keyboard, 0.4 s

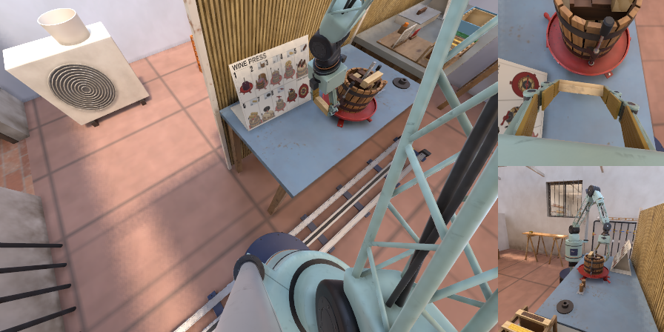R 360 591 625, 35 92 18, 44 0 -90, 108. Base. Head 31 64. Camera 1445, 0 90 44, 100 0 0

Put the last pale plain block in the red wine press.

> d9 r86 w7 q6 x10
